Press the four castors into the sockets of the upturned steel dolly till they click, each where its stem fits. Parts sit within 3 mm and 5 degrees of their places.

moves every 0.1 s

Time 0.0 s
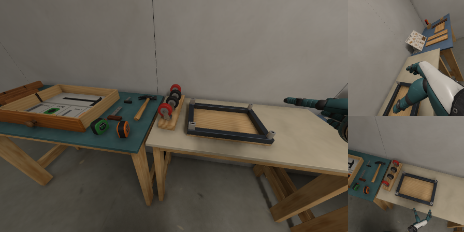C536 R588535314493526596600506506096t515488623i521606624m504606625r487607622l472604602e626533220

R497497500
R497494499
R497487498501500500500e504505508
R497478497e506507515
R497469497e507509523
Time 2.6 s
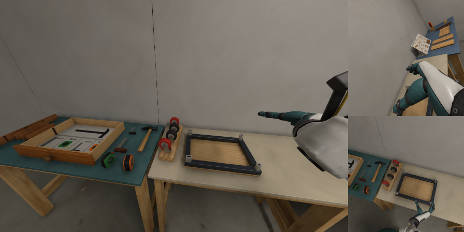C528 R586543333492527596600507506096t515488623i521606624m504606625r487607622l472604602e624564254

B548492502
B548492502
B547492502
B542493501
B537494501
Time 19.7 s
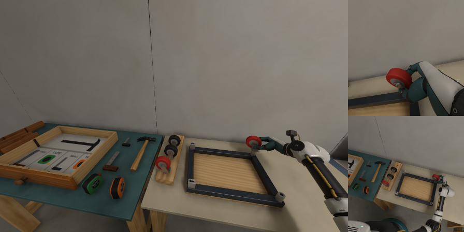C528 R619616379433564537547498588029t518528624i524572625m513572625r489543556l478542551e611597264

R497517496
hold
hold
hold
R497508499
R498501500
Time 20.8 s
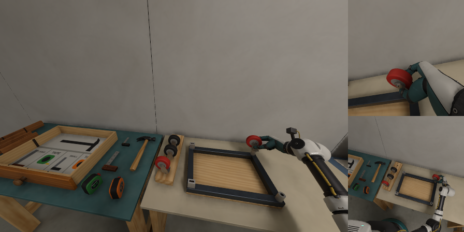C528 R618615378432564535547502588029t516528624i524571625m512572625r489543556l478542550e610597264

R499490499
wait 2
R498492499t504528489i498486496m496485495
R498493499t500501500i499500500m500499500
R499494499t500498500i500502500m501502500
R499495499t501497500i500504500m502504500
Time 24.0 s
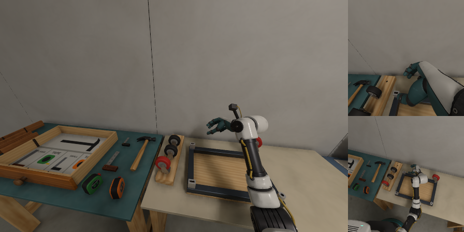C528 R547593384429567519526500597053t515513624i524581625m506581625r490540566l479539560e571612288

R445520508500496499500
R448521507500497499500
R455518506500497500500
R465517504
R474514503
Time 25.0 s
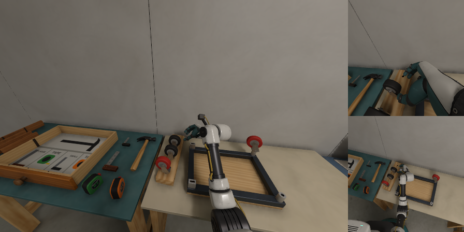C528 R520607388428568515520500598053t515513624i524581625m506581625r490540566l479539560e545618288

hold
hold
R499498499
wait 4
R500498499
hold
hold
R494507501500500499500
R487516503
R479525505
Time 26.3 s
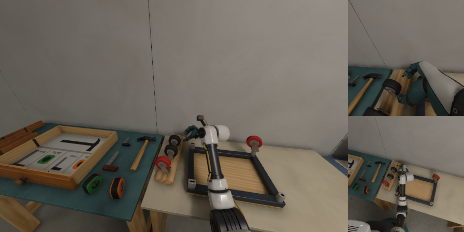C528 R519608389428568515521500598053t515513624i524581625m506581625r490540566l479539560e543618288

R475527506
R474528505
R475526504
R479521503
R484515502t500505500i500495500m500495500
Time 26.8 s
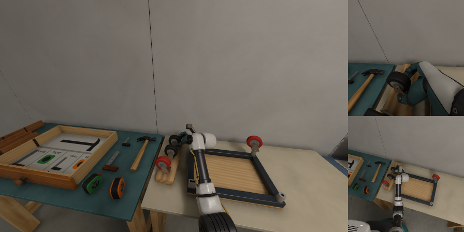C528 R507623392429568515520500598053t515513624i524581625m506581625r490540566l479539560e534620285

R489510501500500499500
R492506501i500495500
R495502500t499504500i500495500m500496500
Rt499504500i500495500m500496500
Rt500504500i500495500m500496500
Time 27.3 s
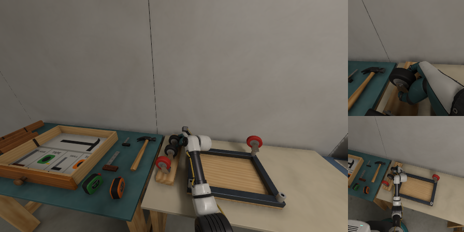C528 R504627392429569515520500598038t515520624i524573625m506574625r490540566l479539560e532620284

Rt500504500i500495500m500496500
Rt500504500i499500500m500496500
R499498499t500501500m500496500
Rt500505499i499496499m500498499l500500499
R499495499t501515496i499491498m500494498r500500497l500500498
R499489499t502524493i499487497m500490496l501500497
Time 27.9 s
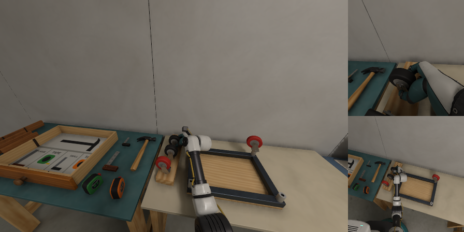C528 R504626392429569515520500598032t515523624i523570625m506570625r490540565l479539559e532620284

R499480499t503525493i499487497m500489496r500500497
R499471499i499486497m499487496r500500497l501501497
R501466499
R505466501r500500497l500500498
R513468506500498500500t504525492r500501497l500500498
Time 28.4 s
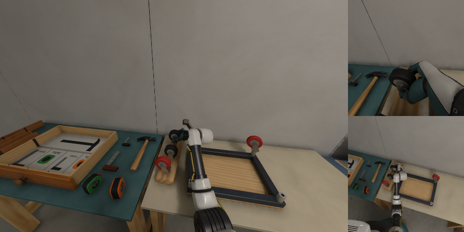C528 R504615392429569515520500598030t514524624i523569626m506569625r490540561l479540555e531616288

R524472511500497500500
R533474515501497501500m500489496r500501497l500501498
R537479516501497501500
R534484515500497500500
R528488511500498500500r500501499l500501498
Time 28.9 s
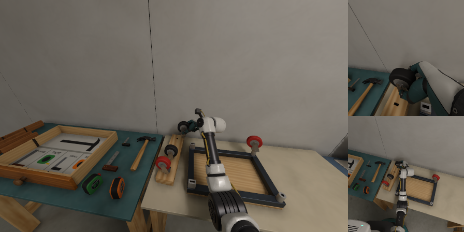C528 R518605399428568511515500599030t515524624i524569626m506570625r490541557l478541552e544607296

R521492507500499500500
R514496502
R508497500r500501499
hold
R501498499
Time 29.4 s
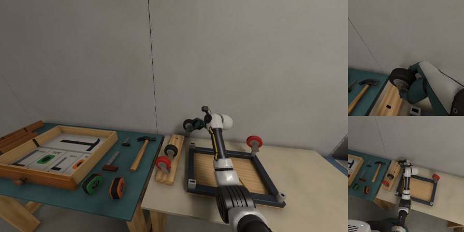C528 R525603402428568510514500599030t515524624i524569626m506570625r490542556l478541551e549604298

hold
hold
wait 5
R503498491
R508498483500501499500
R513499477
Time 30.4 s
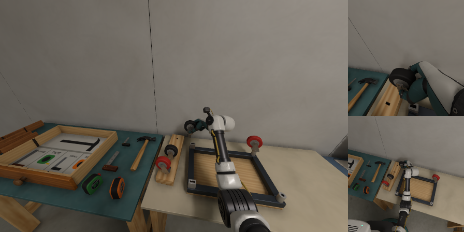C528 R527604398428569511515500599030t515524624i524569626m506570625r490543556l478541551e551607297

R513499476500501499500
R511503479500501499500
R507506485
R503508492
R501507496
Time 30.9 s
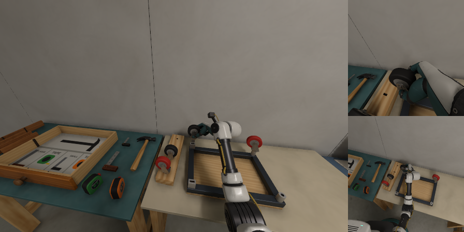C528 R532607391429569512517500599030t515524624i524569626m506570625r490543556l478541551e556614291

R500506498
R500505499
R499505499
R499505499
hold
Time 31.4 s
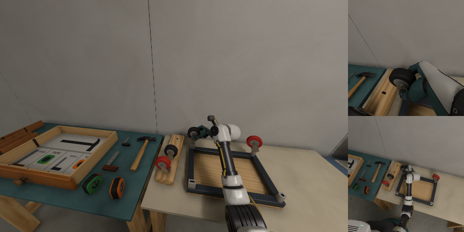C528 R532611391429569512516500599030t515524624i524569626m506570625r490543556l478541551e556615289

hold
hold
R499503499t505530490i498483495m500485494
R499509499t507545478i497475490m499478489r500500501l501500501
R499514498t508551472i497471488m499475487r499500500
R499513498t508552471i497470488m498473487
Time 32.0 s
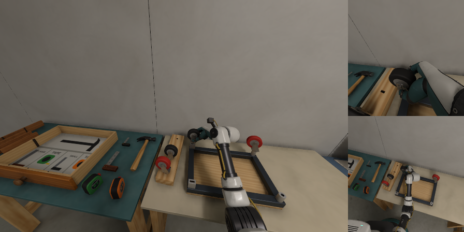C528 R532615391429569512516500599029t515524624i525568625m507569624r490543556l479541551e556617288

R500513497r500501499
R500515497m493475488
R499519496
R499522496
R498519495i486470487m506473487
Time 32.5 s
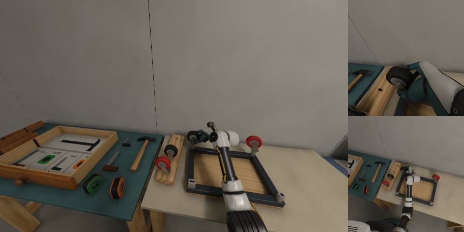C528 R533619391429569513517499599027t523525624i535568625m498566624r490543556l479541551e557619287

Ri485473490m507477489l500500499
hold
Ri492468488
hold
hold
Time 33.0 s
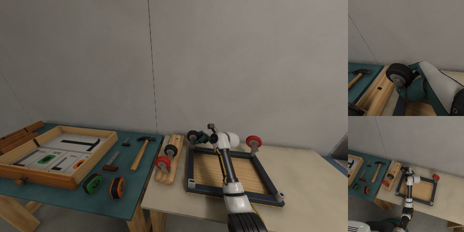C528 R533620391429569513517498599025t527528623i531571626m500565624r490543556l478541550e557620286

R495509498
R494506498
R494502499
R494499500t497549472i487467487m505480490
R494496500
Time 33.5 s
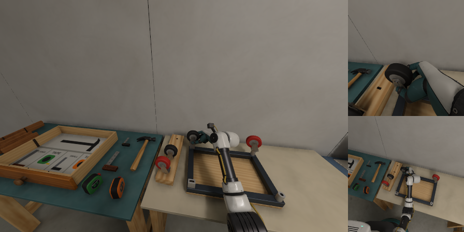C528 R533620391429569513517499599025t527527623i533571626m500565623r490543556l478541550e556619287

R493494500
hold
hold
R492496501t498539482i489472490m502483492
R492497501t498514496i495491498m501494498
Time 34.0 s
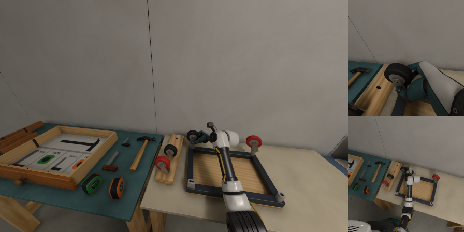C528 R533620390430570512517501599026t528527623i531571626m502566624r490543556l478541550e556619286

Rt500499500i501501500m500501500
R494499500t500497500i503503500m501503500
Rt501496499i503505499m500505500
R496498499t495487500i497512499m502515501r500498504l501498502
R502493497t490486501i494508500m503516501l500498505
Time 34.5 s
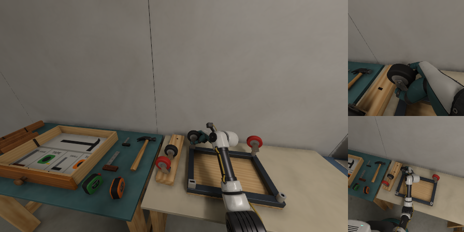C528 R532620391429570512516500599041t527520623i532578625m502574625r490543556l478541551e556619286

R509487496t489491501i494503500m505512500r500498507l500499504
R517479496t493499501i495499500m503500500r500500504l500499506
R521474495i497498500r500500502
R525467495t498502500r500500502l501500504
R526464494i499499500
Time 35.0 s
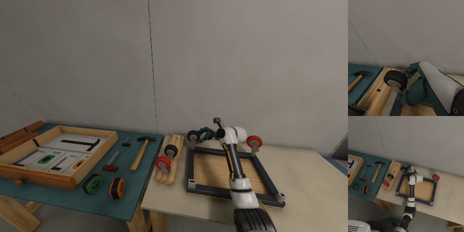C528 R540611389429569512516500599053t516513624i524581625m506581625r490541563l478539559e563616288

R523465495r500500502
R519470495r500500502
R513478496
R509483497r500499501
hold
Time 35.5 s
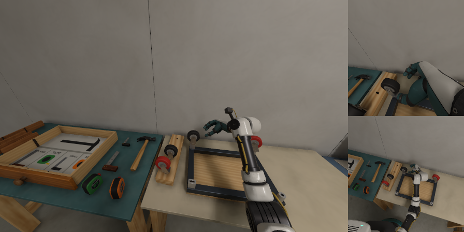C528 R549598388429569512516500599052t515513624i524580625m506581625r490541566l479539560e571610290

R501495498
hold
R499498499
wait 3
R492497499
R484495500
